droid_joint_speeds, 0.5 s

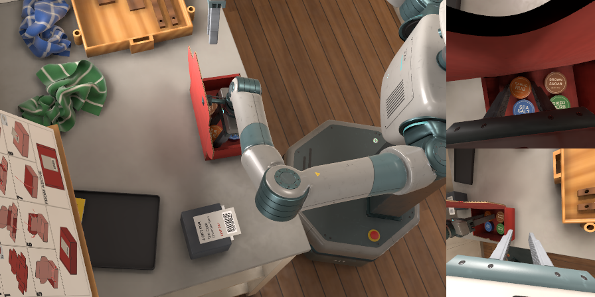R joints 96 39 -89 87 -64 78 -143, 651 -133 137, -9 46 -88, 16 -87 -47, 44. L joints 106 28 -115 111 -95 71 -79, 601 130 22, 20 7 -98, 32 -95 0, 55. Torso joints 582. Base. Camera 672 849 1616, -6 -39 -92, -99 -11 11

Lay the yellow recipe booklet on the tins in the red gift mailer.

[0.00, 0.00, 0.00, 0.00, 0.00, 0.00, 0.00, 0.65, 0.26, 0.13, 0.10, 0.17, 0.18, 0.15, -0.04, 0.47, 0.000, 0.000, 0.000, 0.000]
